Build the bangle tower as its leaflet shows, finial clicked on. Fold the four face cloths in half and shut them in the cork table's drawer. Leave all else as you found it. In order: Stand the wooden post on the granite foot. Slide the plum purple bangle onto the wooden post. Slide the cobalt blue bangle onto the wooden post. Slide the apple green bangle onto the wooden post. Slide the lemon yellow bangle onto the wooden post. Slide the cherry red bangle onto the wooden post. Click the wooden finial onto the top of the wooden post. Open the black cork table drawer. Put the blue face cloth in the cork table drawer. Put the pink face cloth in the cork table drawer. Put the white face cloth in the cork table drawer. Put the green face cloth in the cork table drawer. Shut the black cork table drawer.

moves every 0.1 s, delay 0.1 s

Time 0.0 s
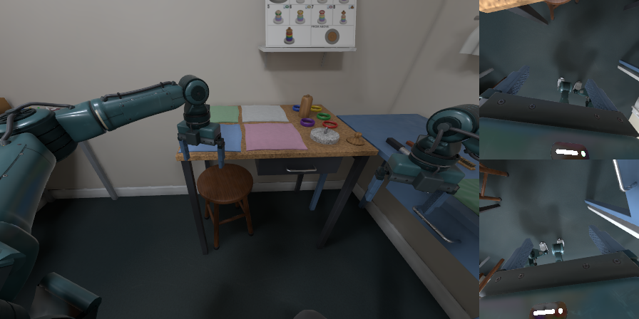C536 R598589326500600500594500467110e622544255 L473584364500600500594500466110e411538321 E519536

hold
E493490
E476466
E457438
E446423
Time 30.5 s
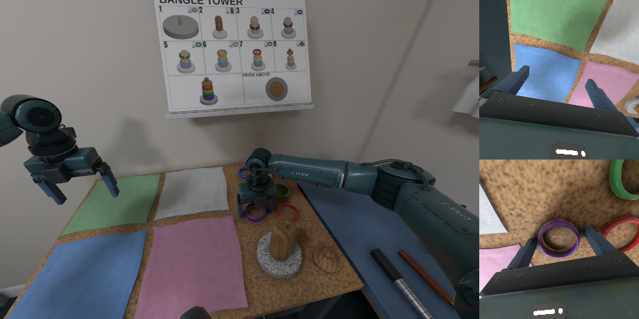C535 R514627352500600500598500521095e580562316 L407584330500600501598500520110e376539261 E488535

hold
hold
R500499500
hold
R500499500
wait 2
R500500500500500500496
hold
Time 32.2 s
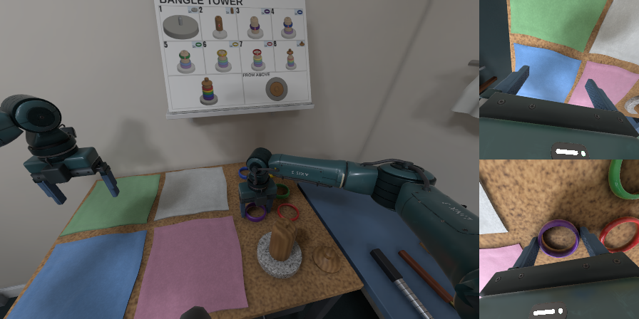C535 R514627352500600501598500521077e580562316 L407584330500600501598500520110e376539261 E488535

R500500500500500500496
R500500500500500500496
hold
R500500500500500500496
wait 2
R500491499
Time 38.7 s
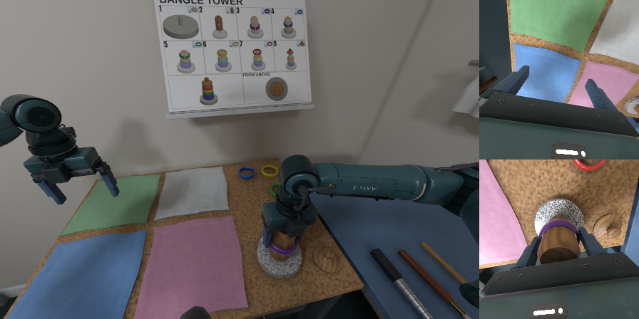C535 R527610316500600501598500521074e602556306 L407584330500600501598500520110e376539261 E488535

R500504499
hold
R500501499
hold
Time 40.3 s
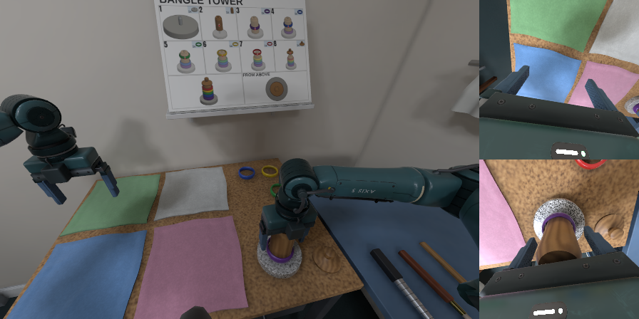C535 R527609316500600501598500521092e602555306 L407584330500600501598500520110e376539261 E488535

R496466519501499500500
R493473531504499500500
R491484541506500501500
R490493546507500502500
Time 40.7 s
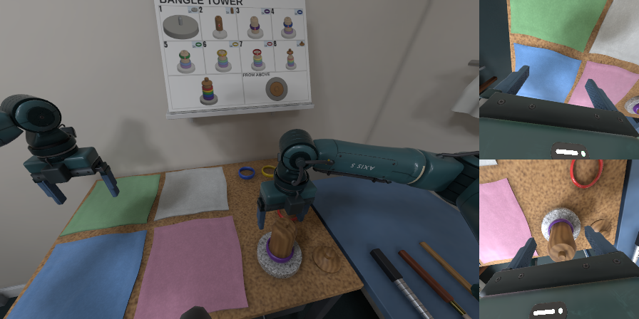C535 R525597327499600504598500521095e598550310 L407584330500600501598500520110e376539261 E488535

R490499547508500502500
R489504547508500501500
R489507547508500501500
R490512545508500502500
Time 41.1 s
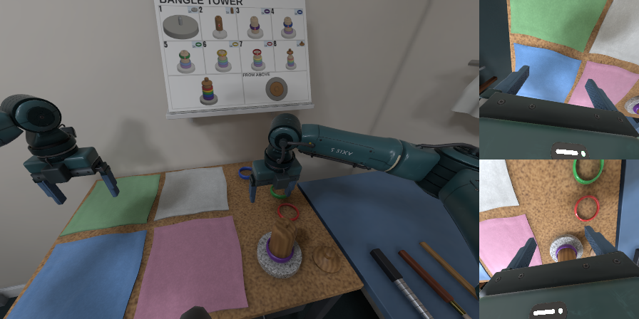C535 R520597349497599516598500521095e591551314 L407584330500600501598500520110e376539261 E488535

R490517544508500502500
R490521542507500502500
R491524540506500501500
R491527539506500501500
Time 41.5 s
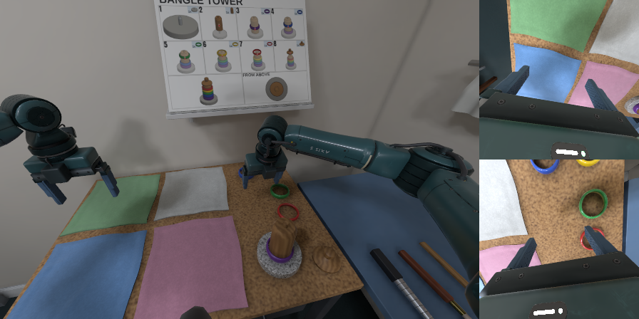C535 R517604365495597524598500521095e584554316 L407584330500600501598500520110e376539261 E488535

R491527539506500501500
R491525539505500501500
R491523540504500501500
R490519542503500501500
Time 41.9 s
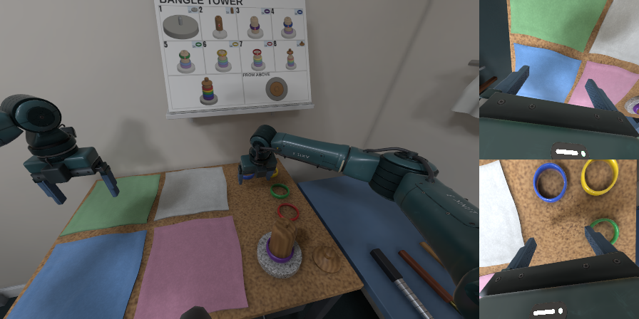C535 R513614382494595530598500521095e574559319 L407584330500600501598500520110e376539261 E488535

R490516542502500501500
R491512538
R493508532
R494505524
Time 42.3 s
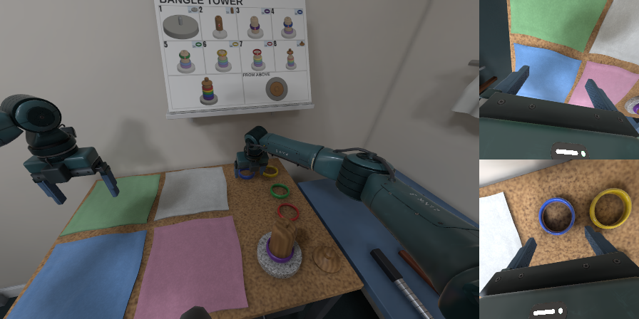C535 R509620398493595532598500521095e556560321 L407584330500600501598500520110e376539261 E488535

R496503516
R498502508
hold
R500500500501500500500
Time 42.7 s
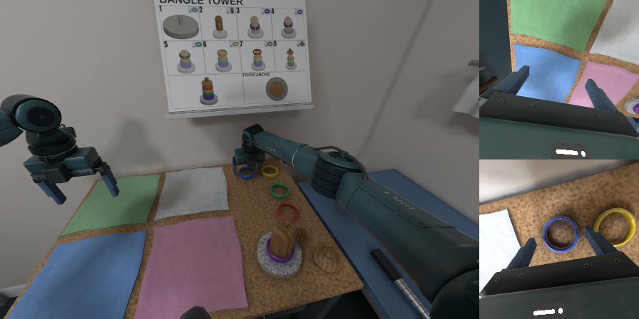C535 R508621404493594532598500521095e548559321 L407584330500600501598500520110e376539261 E488535

R500500500
hold
hold
hold
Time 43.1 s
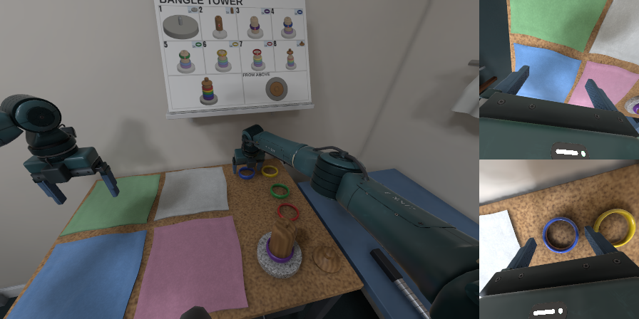C535 R508621404493594533598500521095e549559321 L407584330500600501598500520110e376539261 E488535

R500502501
R501504502
R501506503
R501506503
R500505502
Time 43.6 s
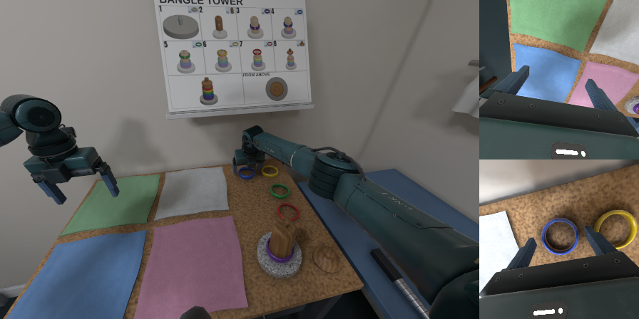C535 R508623405493594533598500521095e546560321 L407584330500600501598500520110e376539261 E488535

R500505501
R500506501
R500506500
R500506500
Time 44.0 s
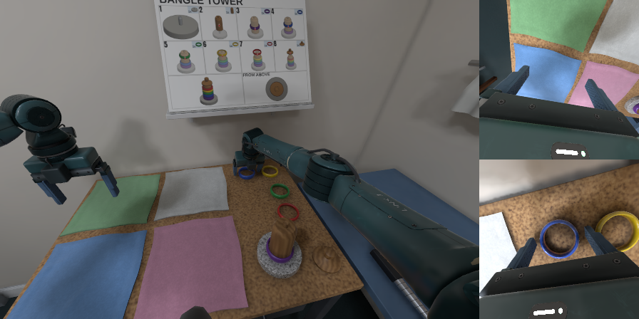C535 R509625405493594533598500521095e544561320 L407584330500600501598500520110e376539261 E488535

R500506500
R500504500
R500500500
hold
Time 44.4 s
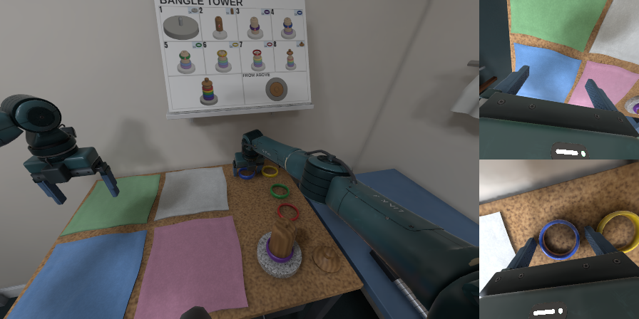C535 R508626406493594533598500521095e543561320 L407584330500600501598500520110e376539262 E488535

hold
hold
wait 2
R500500500500500500496
hold
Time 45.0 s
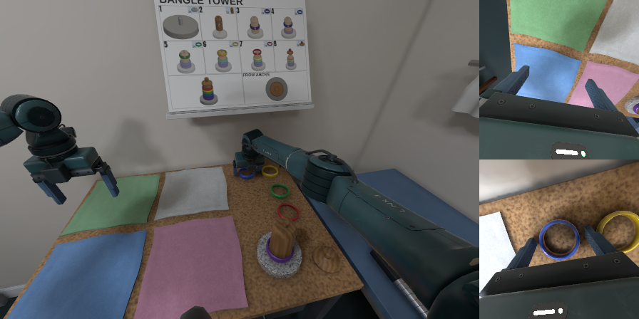C535 R508626405493594533598500521093e544561320 L407584330500600501598500520110e376539261 E488535

R500500500500500500496
R500500500500500500496
R500500500500500500496
R500500500500500500496
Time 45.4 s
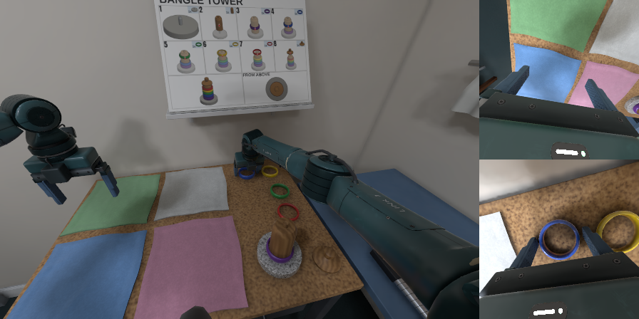C535 R508626405493594533598500521085e544561320 L407584330500600501598500520110e376539261 E488535

R500500500500500500496
R500500500500500500496
R500500500500500500496
R500500500500500500496
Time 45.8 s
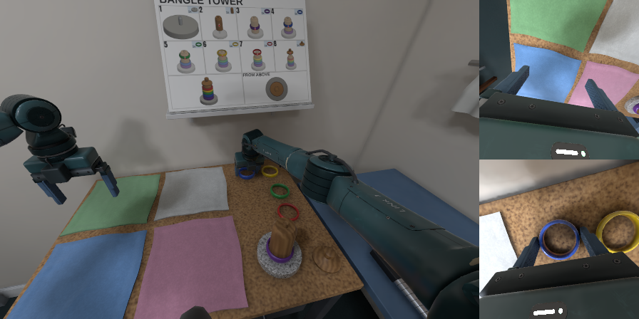C535 R508626405493594533598500521077e544561320 L407584330500600501598500520110e376539261 E488535

R500500500500500500496
R500500500500500500496
hold
R500500500500500500496
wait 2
R501492496
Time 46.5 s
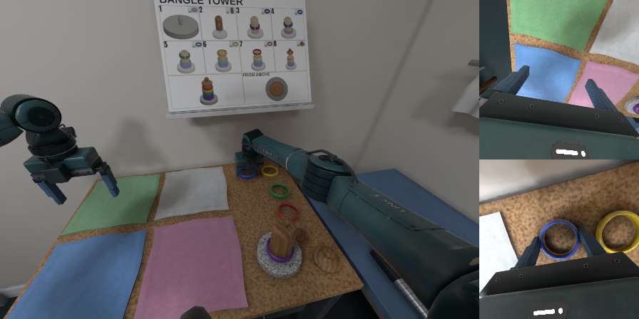C535 R508626405493594533598500521074e544561320 L407584330500600501598500520110e376539261 E488535

R502485491501501500500
R505482481
R506483472
R508484465
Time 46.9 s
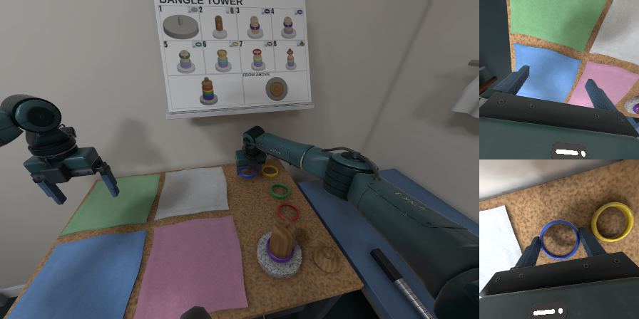C535 R510619398493594534598499520074e561559321 L407584330500600501598500520110e376539261 E488535

R508485461
R509485461
R508482462
R508479463
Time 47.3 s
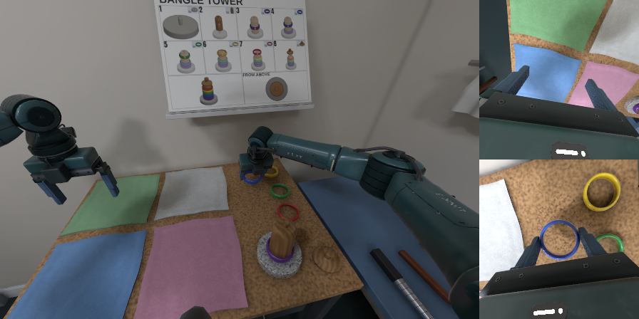C535 R513612382493594534598500520074e577557318 L407584330500600501598500520110e376539261 E488535

R508477464
R507475466
R507473468
R507472468
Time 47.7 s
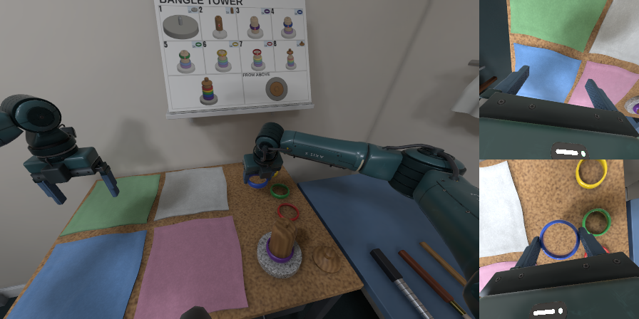C535 R516602367493594534598500520074e588553315 L407584330500600501598500520110e376539261 E488535

R507472468
R507473467
R507475466
R507478464
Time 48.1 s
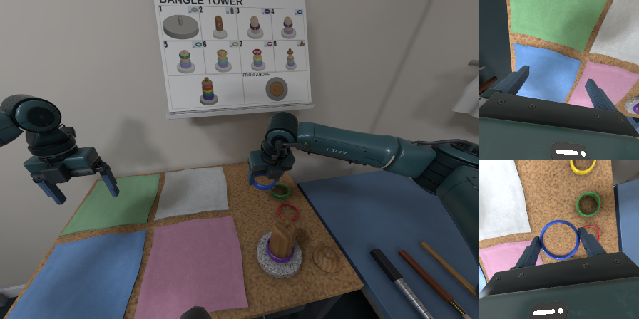C535 R519591353493594534598500520074e594548312 L407584330500600501598500520110e376539261 E488535

R508482463
R508487461
R509492460
R509498458
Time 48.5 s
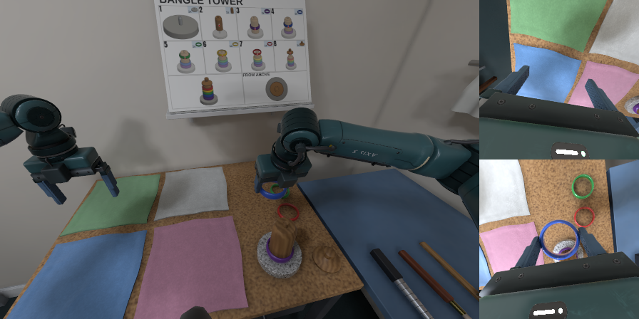C535 R523585336493594534598500520074e600546309 L407584330500600501598500520110e376539261 E488535

R509501458
R507504463
R506505470
R504508479
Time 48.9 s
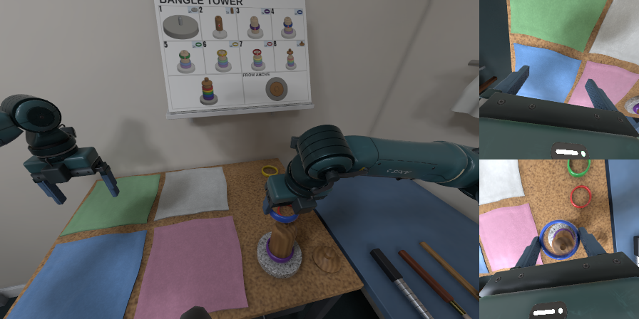C535 R526586320493594534598500520074e604546306 L407584330500600501598500520110e376539261 E488535

R503509488
R501507494
R500503498
hold
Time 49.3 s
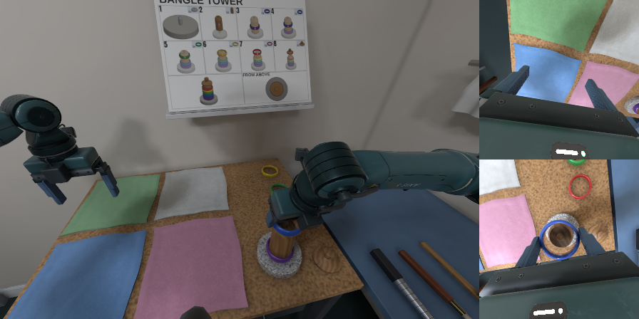C535 R527589317493594534598500520074e605547305 L407584330500600501598500520110e376539261 E488535

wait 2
R500502500
R500504501
R500506501
R500506501500499500500
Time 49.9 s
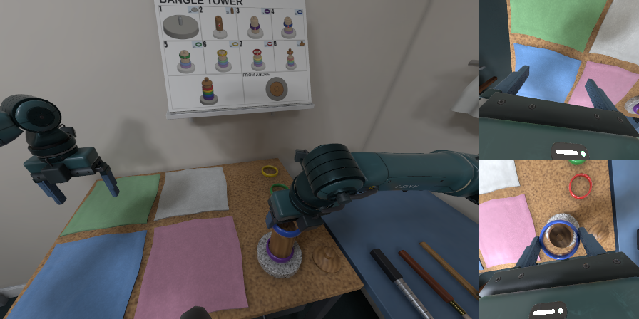C535 R527590317493594534598500520074e605548305 L407584330500600501598500520110e376539261 E488535

R500506500
R500506500
R500506500
R500505500
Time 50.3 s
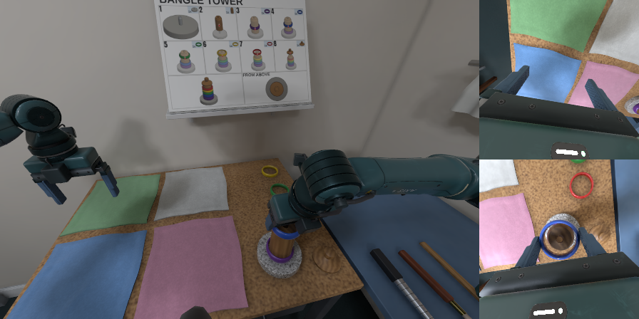C535 R527593317493594534598500521074e605549304 L407584330500600501598500520110e376539261 E488535

R500505500
R500506500
R500506500
R500506500
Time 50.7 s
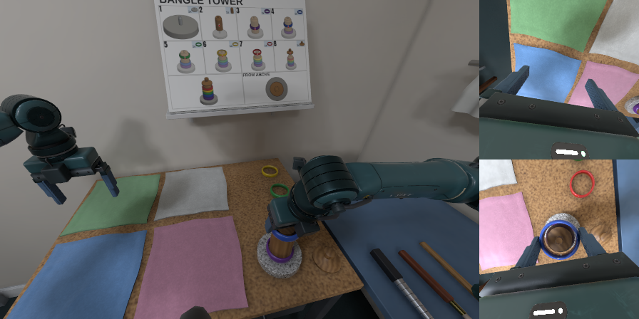C535 R527595317493594534598500521074e605551304 L407584330500600501598500520110e376539261 E488535

R500506500
R500505500
R500505500
R500506500
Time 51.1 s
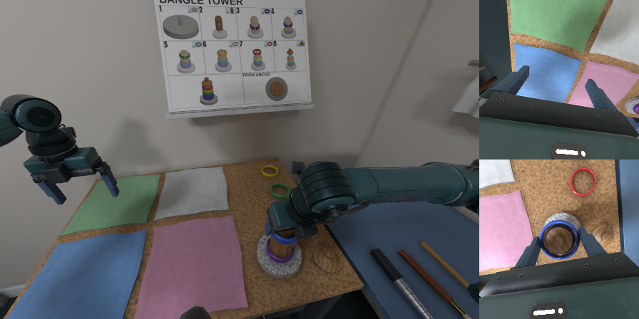C535 R527598317493594534598500521074e605552304 L407584330500600501598500520110e376539261 E488535

R500506500
R500506500
R500506500
R500505500
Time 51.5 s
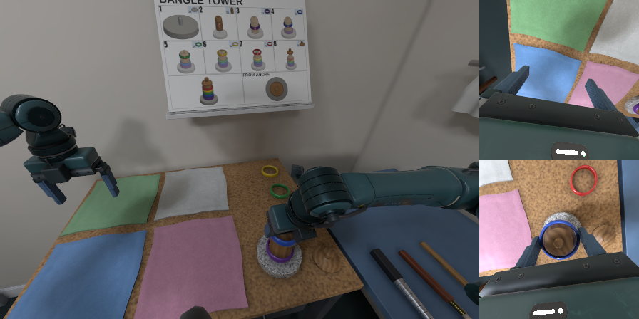C535 R527600317493594534598500521074e606553303 L407584330500600501598500520110e376539261 E488535

R500505500
R500506500
R500506500
R500506500
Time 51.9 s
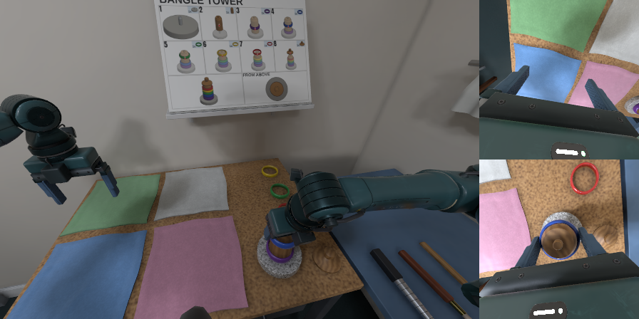C535 R527603317493594534598500521074e606554303 L407584330500600501598500520110e376539261 E488535

R500506500
R500505500
R500505500
R500506500
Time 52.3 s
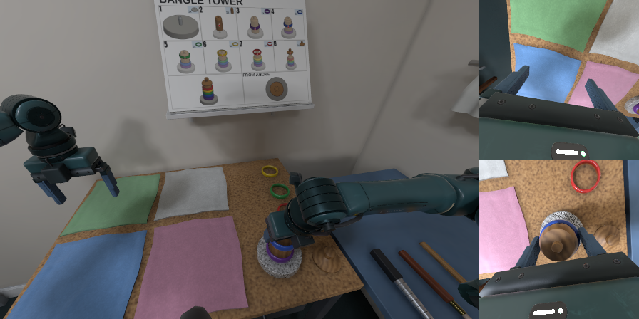C535 R527605317493594534598500521074e606555303 L407584330500600501598500520110e376539261 E488535

R500506500
R500506500
R500506500
R500506500
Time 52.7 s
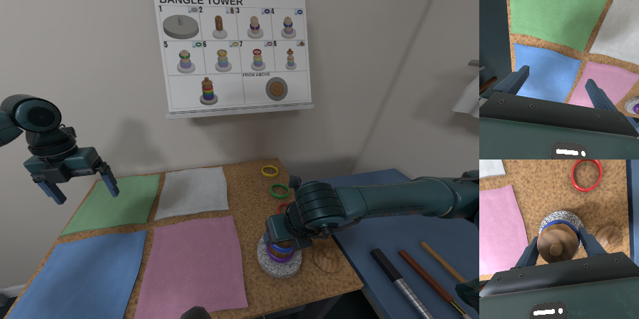C535 R527608317493594534598500521074e606557303 L407584330500600501598500520110e376539261 E488535

R499505500
R499505500
R500505500
R500506500
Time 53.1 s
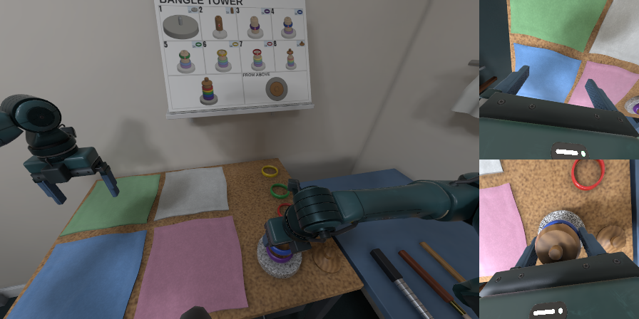C535 R527610317493594534598500521074e606558302 L407584330500600501598500520110e376539261 E488535

R500505500
R500504500
hold
hold
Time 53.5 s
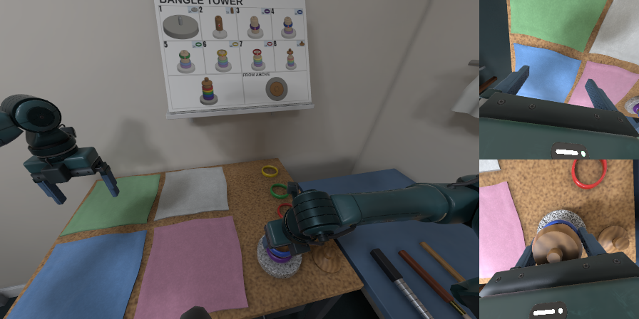C535 R527612317493594534598500521074e606559302 L407584330500600501598500520110e376539261 E488535

R500500500500500501519
hold
R500500500500500500500
hold
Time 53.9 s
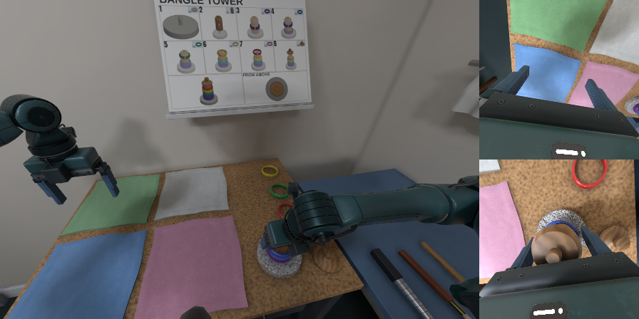C535 R527612317492594534598500521092e606559302 L407584330500600501598500520110e376539261 E488535

hold
hold
R500491500499500500500
R500481501498500499500
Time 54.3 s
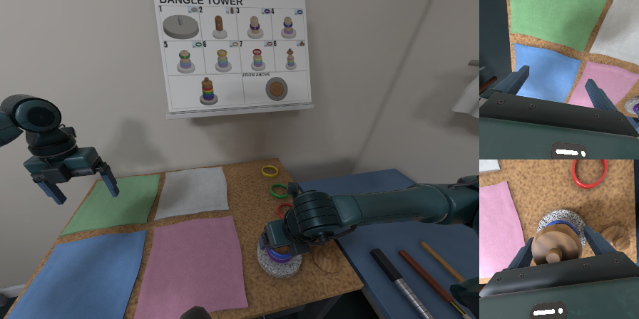C535 R527611317492594533598500521093e606558302 L407584330500600501598500520110e376539261 E488535

R501469502497500499500
R500462506496500499500
R499465517495500499500
R497473528494500499500
